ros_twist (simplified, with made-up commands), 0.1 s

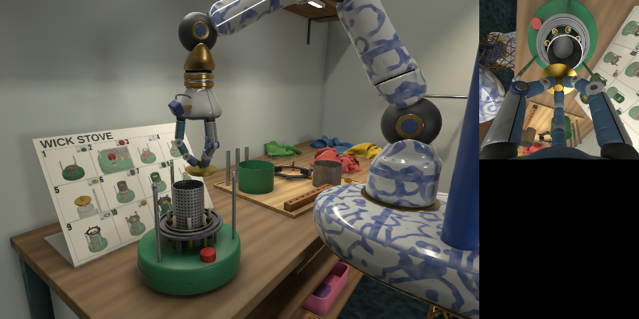R 397 291 233, 0 0 -100, 98 -19 0, 13, tips 0 -14 146, 11 7 146, -14 8 146. Base. Camera -51 717 394, 60 -76 -25, -78 -63 1

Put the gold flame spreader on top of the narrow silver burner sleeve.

twist: {linear: {x: -0.005, y: 0.112, z: -0.013}, angular: {x: 0.00, y: 0.00, z: 0.00}}
gripper: {position: 0.000}
thumb: {thumb_x: 0.000, thumb_y: 0.000, thumb_z: 0.000}
index: {index_x: 0.000, index_y: 0.000, index_z: 0.000}
middle: {middle_x: 0.000, middle_y: 0.000, middle_z: 0.000}
cmd_vel: {linear: {x: 0.000, y: 0.000}, angular: {z: 0.00}}
